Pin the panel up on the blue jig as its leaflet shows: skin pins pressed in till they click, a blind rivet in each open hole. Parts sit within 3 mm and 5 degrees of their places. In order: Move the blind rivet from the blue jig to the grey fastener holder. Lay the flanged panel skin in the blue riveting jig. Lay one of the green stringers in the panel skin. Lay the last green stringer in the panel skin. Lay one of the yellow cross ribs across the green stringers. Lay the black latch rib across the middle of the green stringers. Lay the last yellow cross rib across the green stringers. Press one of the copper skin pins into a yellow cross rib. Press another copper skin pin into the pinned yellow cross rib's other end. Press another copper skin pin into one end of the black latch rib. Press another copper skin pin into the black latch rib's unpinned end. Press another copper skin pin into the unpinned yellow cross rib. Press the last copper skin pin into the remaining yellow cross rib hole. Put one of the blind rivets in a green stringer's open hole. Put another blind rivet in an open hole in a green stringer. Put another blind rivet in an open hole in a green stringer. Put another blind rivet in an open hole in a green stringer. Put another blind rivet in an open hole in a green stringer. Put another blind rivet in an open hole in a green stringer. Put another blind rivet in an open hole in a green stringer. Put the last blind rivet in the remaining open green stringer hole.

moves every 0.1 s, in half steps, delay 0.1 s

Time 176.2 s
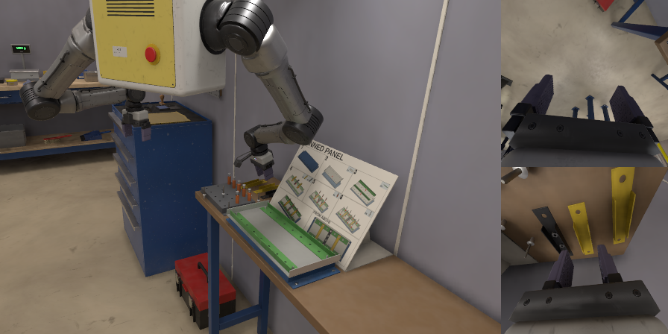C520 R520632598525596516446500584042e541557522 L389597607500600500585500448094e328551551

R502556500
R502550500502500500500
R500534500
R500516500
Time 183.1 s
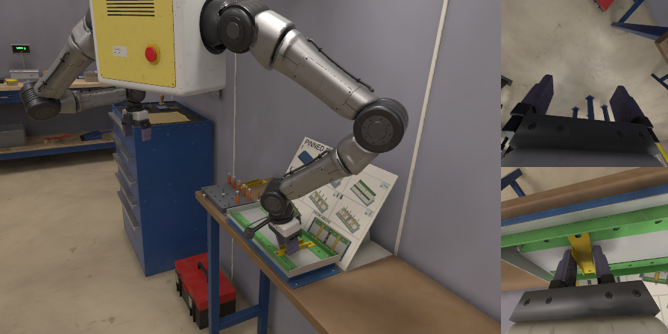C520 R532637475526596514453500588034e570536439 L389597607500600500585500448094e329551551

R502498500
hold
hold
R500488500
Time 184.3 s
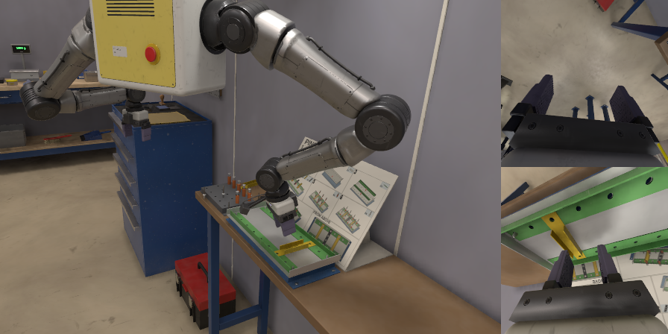C520 R530626485527596508471500596042e572535440 L389597607500600500585500448094e329551551

R486494547500536502500
R486496545500536504500
R486498543500536504500e493530533
R487500541500536502500
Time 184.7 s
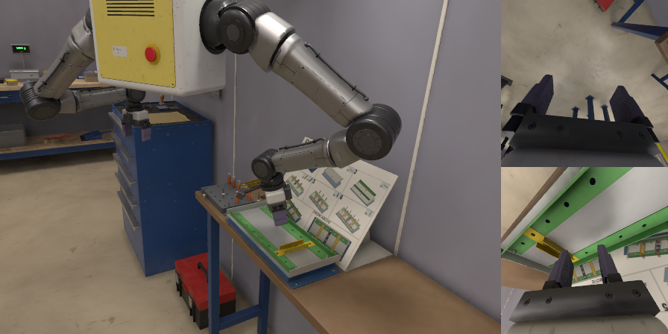C520 R526625495525597501498500600042e570542446 L389597607500600500585500448094e329551551

R487500541500538504500
R487500541500538504500
R489500539500536504500
R489500539500536504500
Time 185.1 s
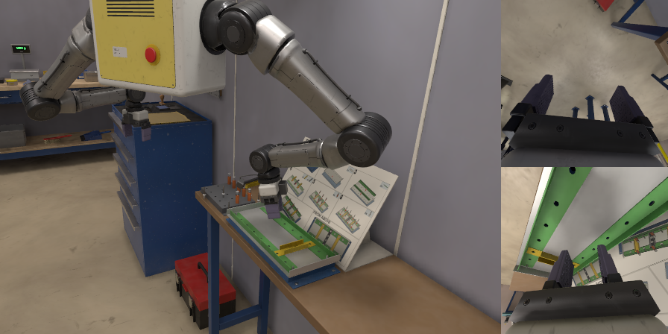C520 R524625504522597494527500596042e567548452 L389597607500600500585500448094e328552552

R491500539502536502500
R491500539502536502500
R491502537502536504500
R491500537502536504500
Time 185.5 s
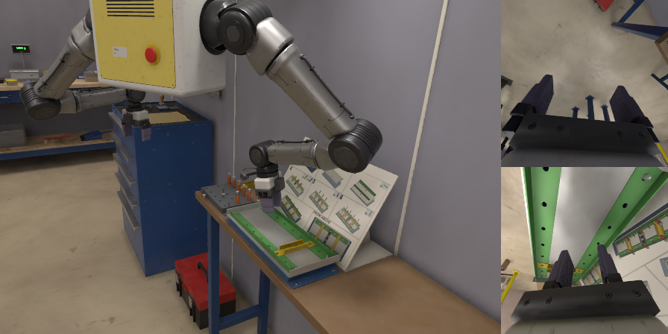C520 R522625513517598490552500585042e564553457 L389597607500600500585500448094e328552552

R491500537502538504500
R493500537502536502500
R493500539502536502500
R493500539502536502500
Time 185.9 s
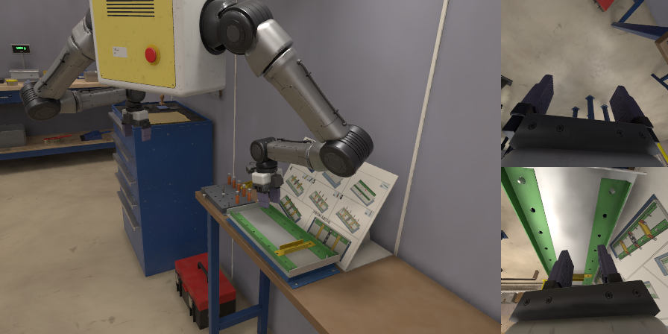C520 R520625521512598487574500567042e560558461 L389597607500600500585500448094e328552551

R495500537504536502500
R495500537504536502500
R495500537504536502500
R495500539504536502500
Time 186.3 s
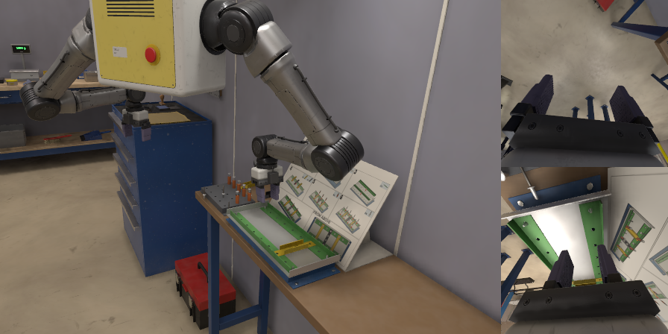C520 R519625529507599487590500544042e556562465 L389597607500600500585500448094e328552552

R495500539504538502500
R497500538504538502500
R497500538504536500500
R499500538504536500500
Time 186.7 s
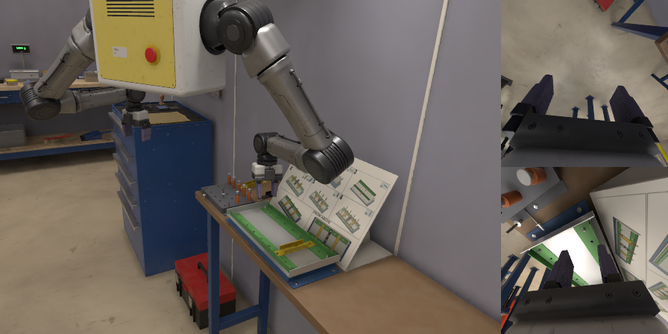C520 R518625538502599489599500517042e551566469 L389597607500600500585500448094e328552551

R499500540504536500500
R499500540504536500500
R499500540504536500500
R501500540504536500500
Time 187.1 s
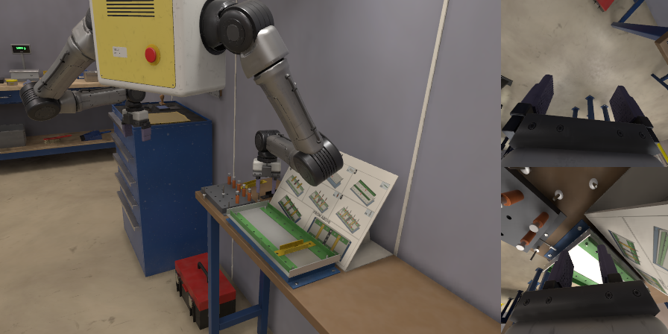C520 R518625546499600491599500489042e546570473 L389597607500600500585500448094e328552551

R502500542504536500500
R500502544504536500500
R500502544504536498500
R502504544504536498500e479508532
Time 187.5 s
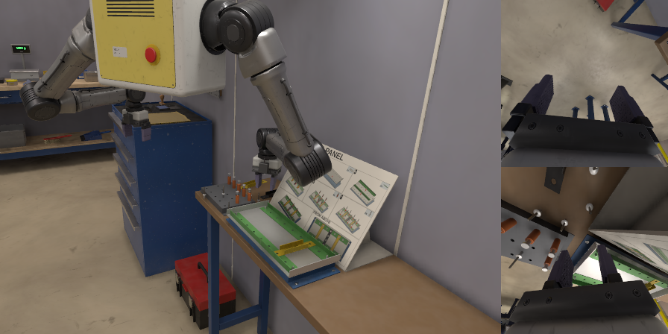C520 R518625556498600494593500462042e540573479 L389597607500600500585500448094e328552551

R502506546504536498500
R502506548504536498500
R500508548502538498500
R500512550502538498500
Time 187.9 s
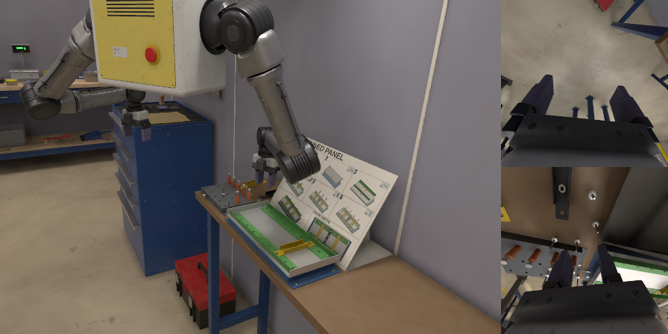C520 R518627566498600497578500438042e535575486 L389597607500600500585500448094e328552551

R502516552504536498500
R502520550504532498500
R502522546502528498500
R501518534502522498500
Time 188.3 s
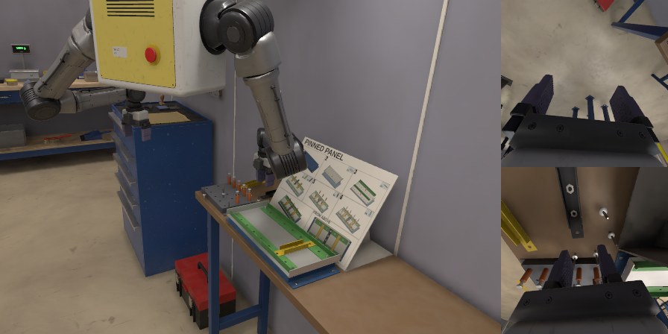C520 R519630577499600499560500420042e528576495 L389597607500600500585500448094e328552551

R500512520502514498500
R501506508
hold
hold
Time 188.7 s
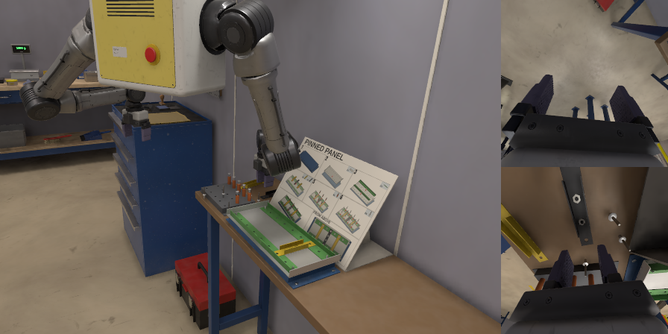C520 R519633581500600500552500415042e525576500 L389597607500600500585500448094e328552551

hold
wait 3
R508506503
R517514509
R530526518
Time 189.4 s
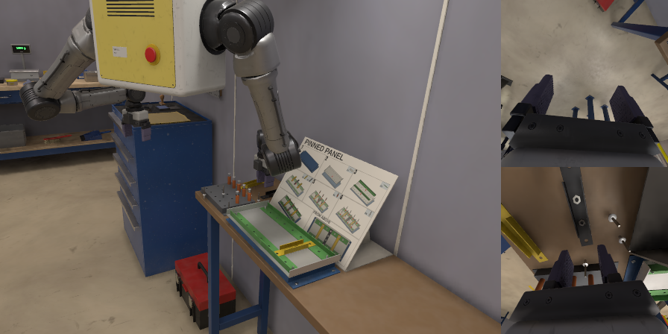C520 R519633581500600500552500415042e525575500 L389597607500600500585500448094e328552551

R538536521500498500500
R532544517
R521544510500498500500
R508536503
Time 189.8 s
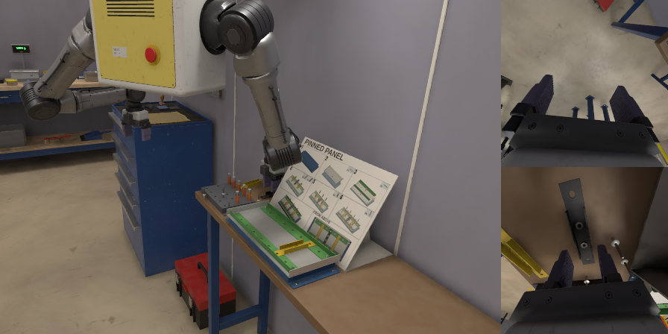C520 R526641585500600500553500415042e526573506 L389597607500600500585500448094e328552551

R502524502
R500514500
hold
hold
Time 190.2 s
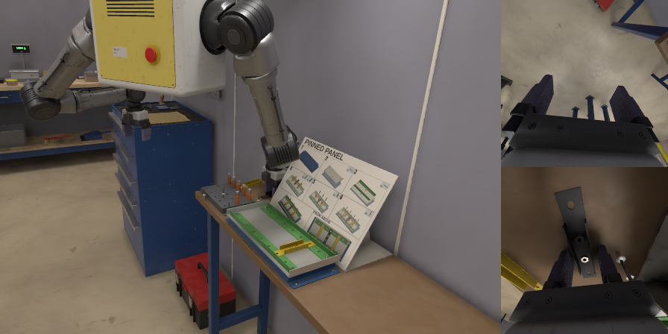C520 R527647585500600500554500416042e524573509 L389597607500600500585500448094e328552551

R500500500500500500473
R500500500
hold
hold
hold
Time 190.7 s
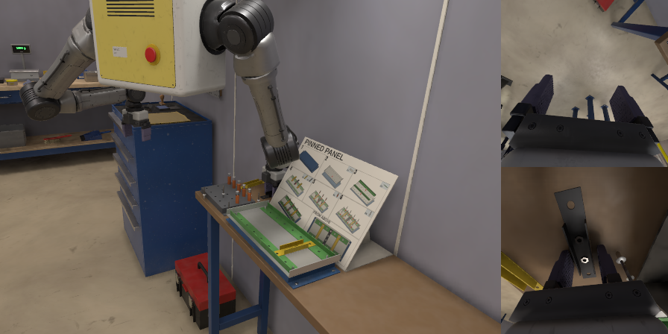C520 R527647585500600500554500416036e524573509 L389597607500600500585500448094e328552551

hold
hold
hold
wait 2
R500488500
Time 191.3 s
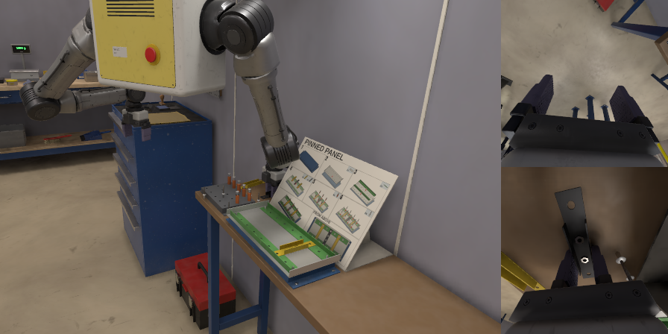C520 R527647585500600500554500416025e524573509 L389597607500600500585500448094e328552551

R500472498
R497448494
R491430489e520504470
R478428472e518506458
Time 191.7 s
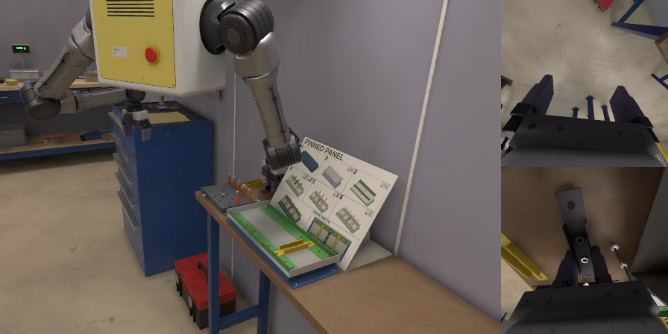C520 R527638585500600500554500416025e526573506 L389597607500600500585500448094e328552551

R464436455
R450454434500502500500
R441470423
R438486415498502500500
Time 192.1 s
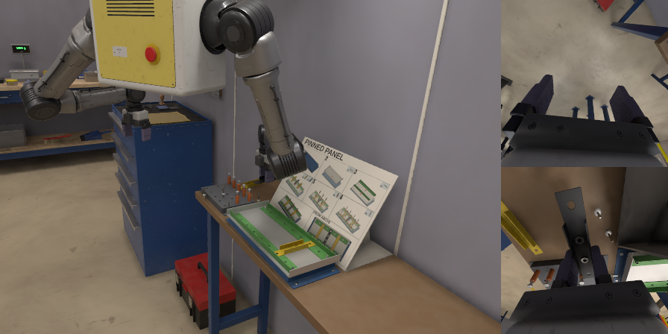C520 R518626573500600501553500415025e528576494 L389597607500600500585500448094e329551551

R442496413498502500500
R452502408498502500500
R465502401500502500500
R481500397500504502500e508494403
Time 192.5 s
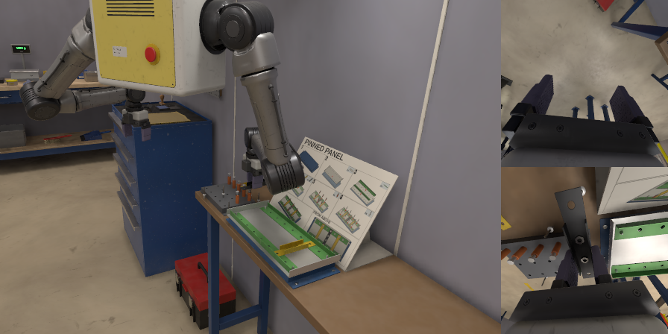C520 R507625554501600500552500414025e524579476 L389597607500600500585500448094e329551551

R497500396
R513502398500502500500
R525502399
R534502401498502500500
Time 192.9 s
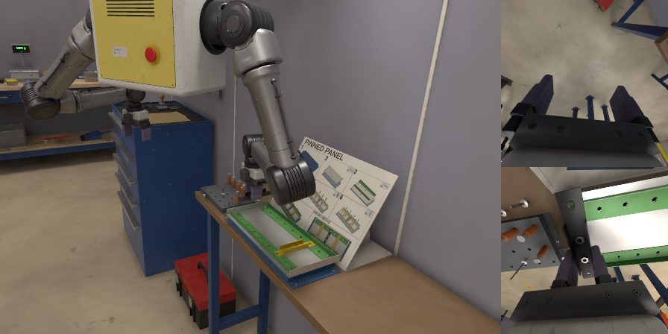C520 R507625531500600501550501413025e527576454 L389597607500600500585500448094e328552551

R540504402
R540512404500502500500
R538518406e535440421
R535524415500502500500e533442435
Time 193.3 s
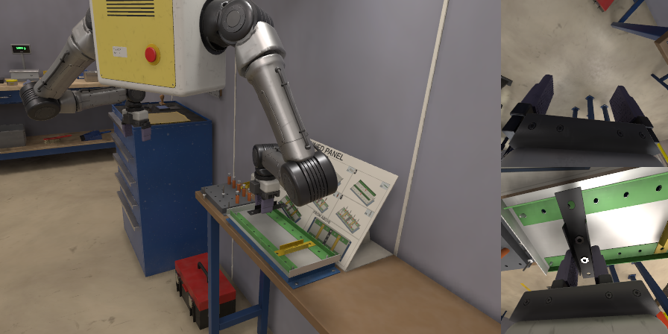C520 R516627510500600500548500413025e534566434 L389597607500600500585500448094e328552551

R530528429
R522526452
R512518471
R505508488
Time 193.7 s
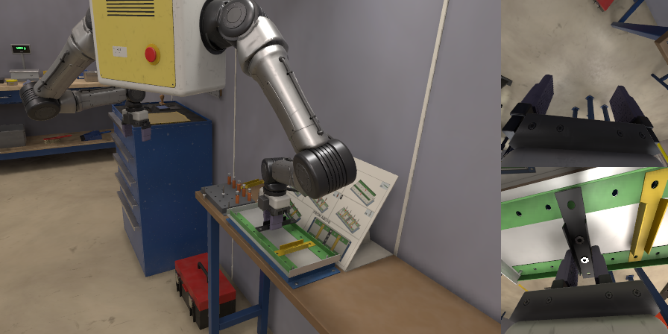C520 R522632496500600500548500412025e539556423 L389597607500600500585500448094e329552551

hold
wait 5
R500506500500502498500
R498510500
R498514500
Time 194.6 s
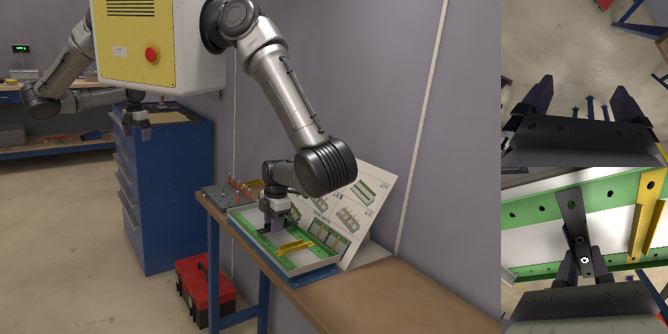C520 R522633495500600500547500412025e539555422 L389597607500600500585500448094e329552551

R500518500
R500518500
R500516500
R500512500
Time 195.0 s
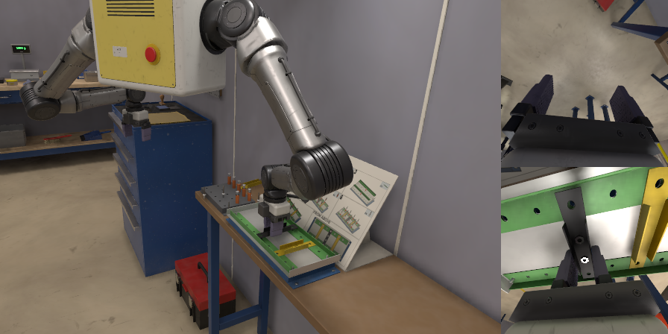C520 R522637495501600500547500412025e537556422 L389597607500600500585500448094e329552551

R500508500
R500504500
hold
hold
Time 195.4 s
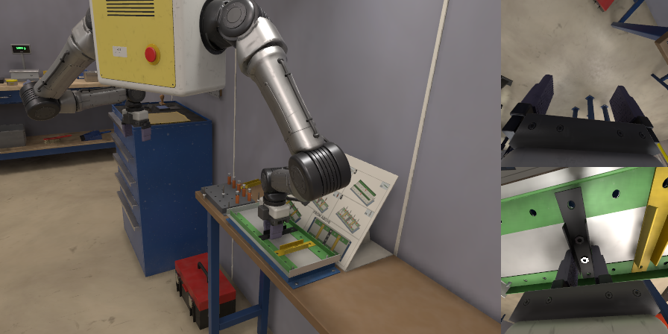C520 R522639495501600500547500412025e536557423 L389597607500600500585500448094e329552551

R500500500500500500513
hold
hold
hold
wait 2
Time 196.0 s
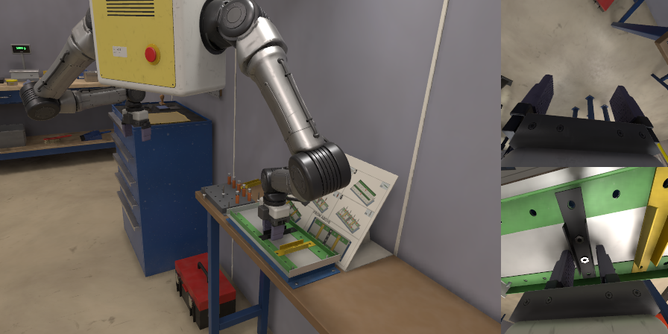C520 R522639495501600500547500412038e537557423 L389597607500600500585500448094e329552551

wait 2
R500488500
R498476504
R494466521
R488462543500498500504
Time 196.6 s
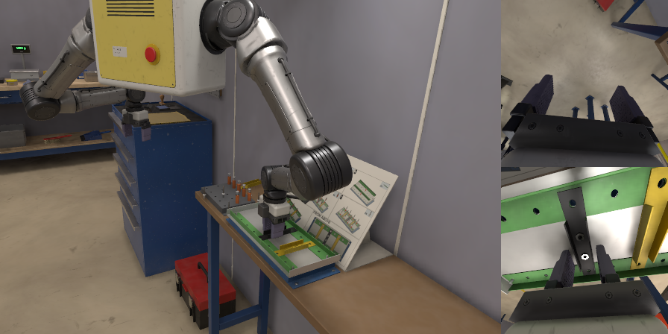C520 R522636495501600500547500412038e537556422 L389597607500600500585500448094e329552551

R480466570
R475474588500496500500
R472482599500496500500
R473486601500496500500e482552590
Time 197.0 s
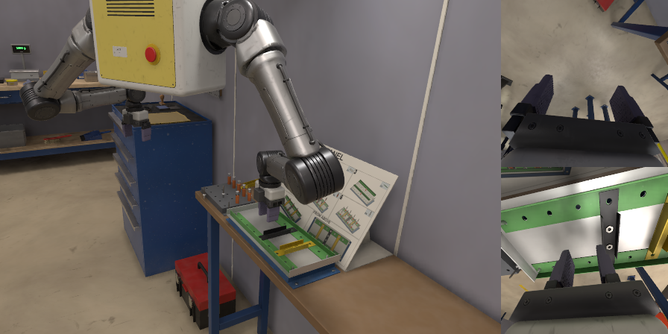C520 R518629509501600500549500413042e535564431 L389597607500600500585500448094e329552551

R472488599500494500500
R474488599500494500500
R472488599500494500500
R473488601500494500500
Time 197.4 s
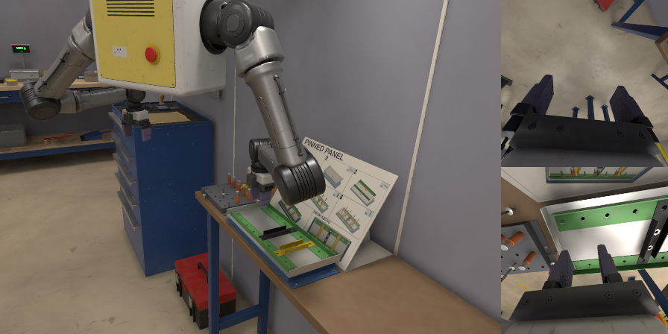C520 R512626531501600500552500415042e530574452 L389597607500600500585500448094e329552551

R472490599500494502500
R472490599500494502500
R472488599500494500500
R472488599502494500500
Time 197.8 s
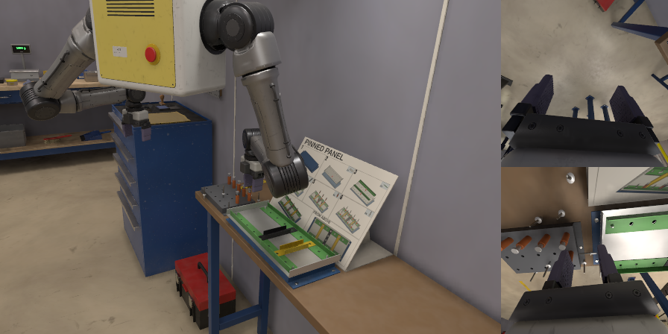C520 R506624553500600500556500417042e525579474 L389597607500600500585500448094e329552551

R472490599502496500500
R472492599500496500500
R470494599500494500500e479482600
R472496599502494500500
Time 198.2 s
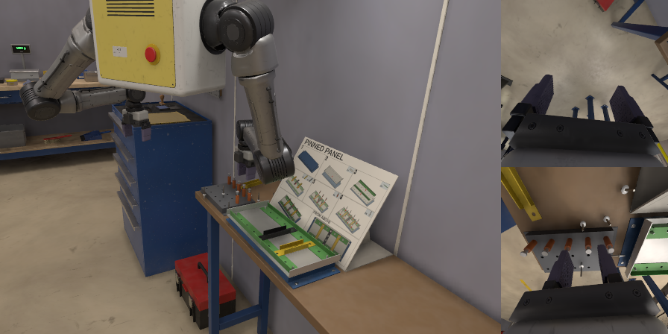C520 R500622575500600500559500419042e518578495 L389597607500600500585500448094e329552551

R476504590
R478510576500498500500
R484514552500498500500
R493512531
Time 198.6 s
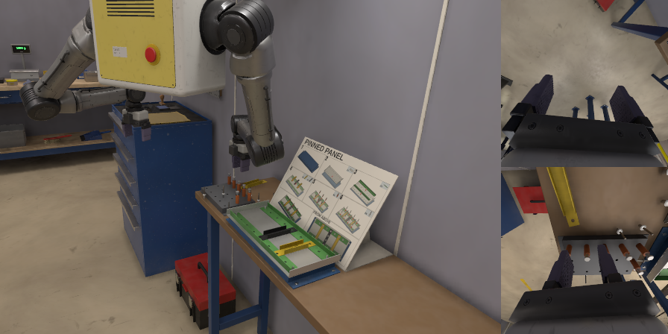C520 R494623594500600500562499421042e512573515 L389597607500600500585500448094e328552552

R497508512
hold
hold
hold
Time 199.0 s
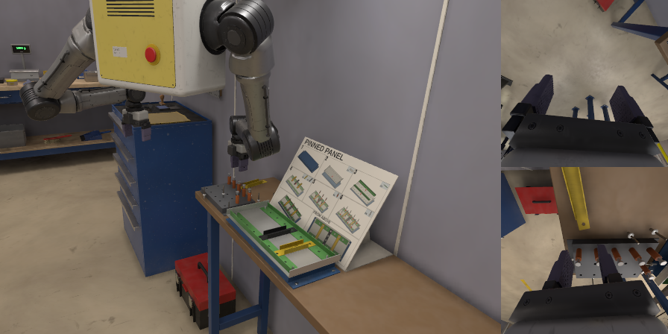C520 R493624599500600500562500422042e511571519 L389597607500600500585500448094e328552551

hold
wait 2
R504508502
R511518507500498500500
R519532514
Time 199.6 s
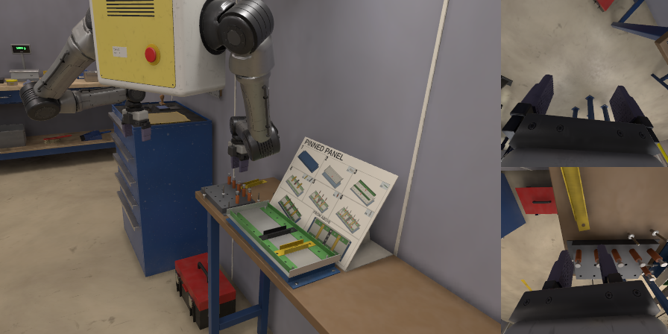C520 R493626599500600500562500422042e511571519 L389597607500600500585500448094e328552551

R526546520
R528556520
R528560518500498500500
R519554514
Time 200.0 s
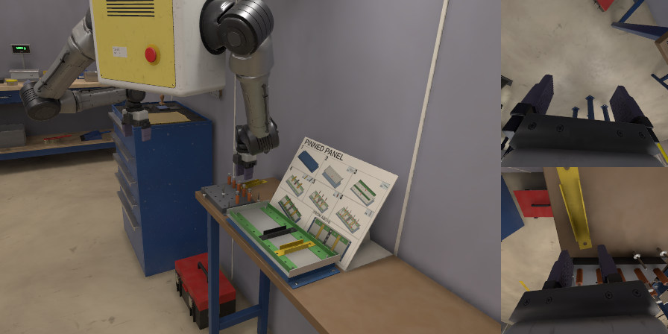C520 R499636603500600500563500422042e510568524 L389597607500600500585500448094e328552551

R511548509
R504536504
R502522500
R500510500
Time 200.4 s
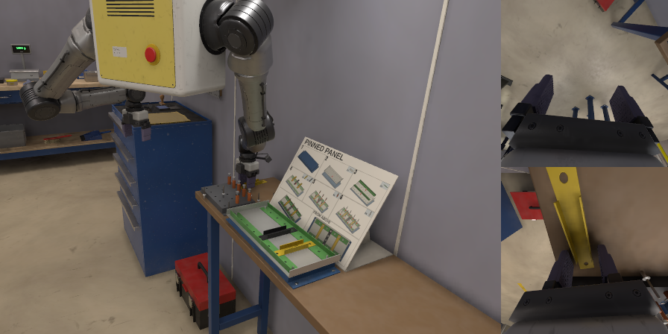C520 R501646604500600500563500423042e507564531 L389597607500600500585500448094e328552551

hold
hold
R500500500500500500473
hold
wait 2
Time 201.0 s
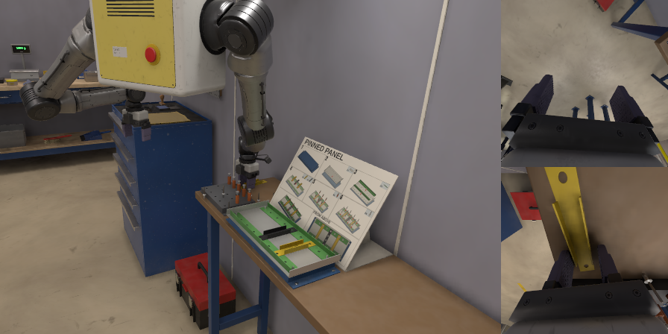C520 R501647604500600500563500423042e506563532 L389597607500600500585500448094e328552551

hold
hold
hold
hold
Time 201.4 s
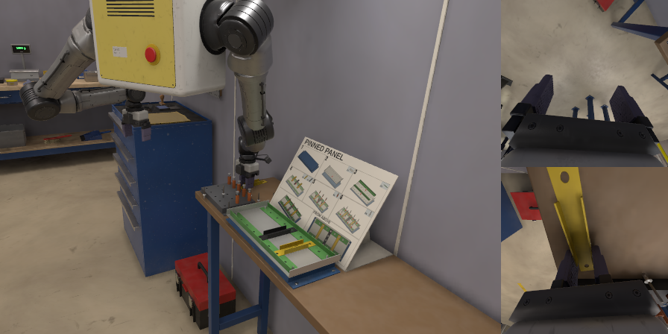C520 R501647605500600500563500423026e506563532 L389597607500600500585500448094e328552551

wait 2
R500486500
R500470498
R501444492
R503422484e536524453
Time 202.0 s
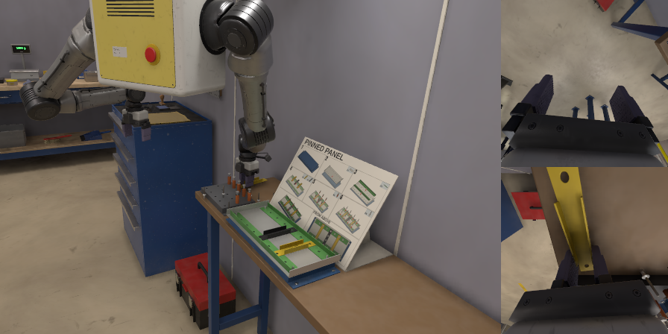C520 R501643604500600500563500423025e508565529 L389597607500600500585500448094e328552551

R503418464500504500500e539528440
R503426442
R503446417498504502500
R506464401498506500500
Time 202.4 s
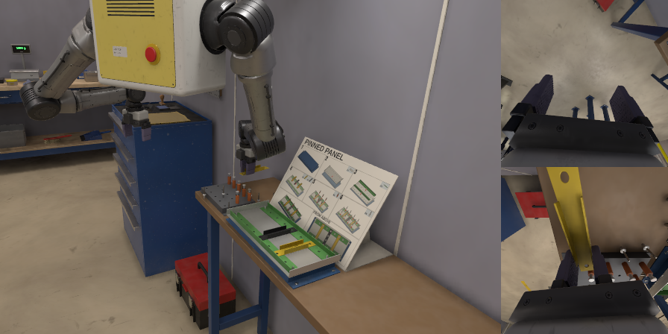C520 R501626597500600501562500422025e516571516 L389597607500600500585500448094e329551551

R507482393498508500500
R507494389500508500500
R506502387500506500500
R506502387498506500500e523510394
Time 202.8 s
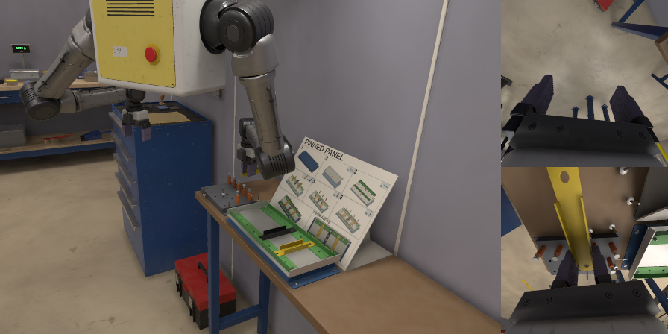C520 R503621574500600501558501418025e520578494 L389597607500600500585500448094e329551551

R507502389498508500500
R509502389498508500500
R507506389500506500500
R507512391500506500500
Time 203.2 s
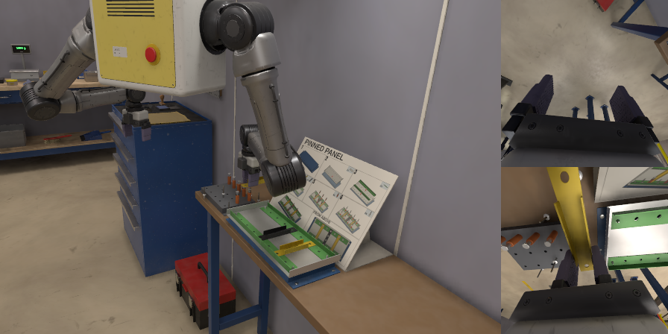C520 R504621550500600500553500416025e524579470 L389597607500600500585500448094e328552551

R507520393500506500500
R507528395500506500500
R506536405498504500500e513466415
R503540419498504500500e512468431
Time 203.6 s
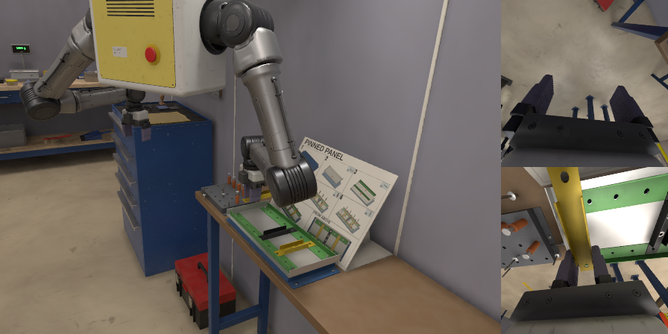C520 R506625526500600501550501413025e527574447 L389597607500600500585500448094e328552551

R503532444
R501522466
R501512486
hold
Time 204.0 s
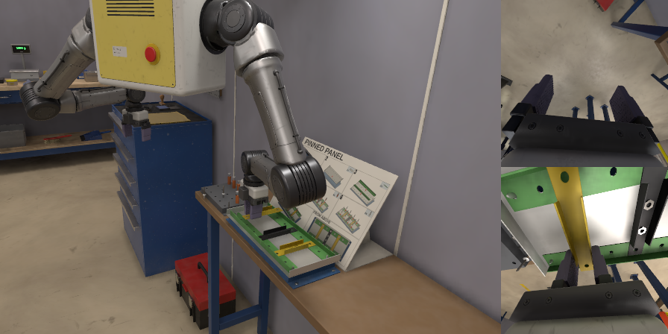C520 R506632513500600500548500412025e528569436 L389597607500600500585500448094e329551551

hold
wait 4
R500504500
R500508500502502500500
R500514500
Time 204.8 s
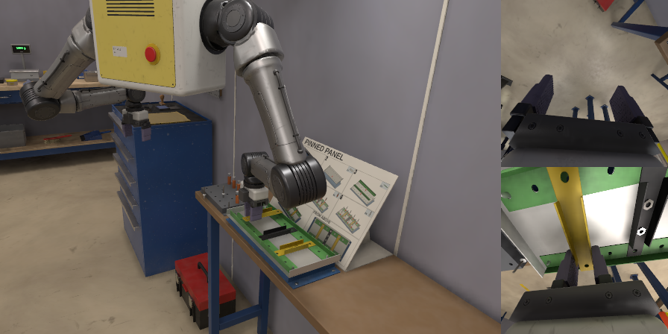C520 R506633512500600500548500412025e528569436 L389597607500600500585500448094e329551551

R500518498
R500518500
R500514500
R500512500
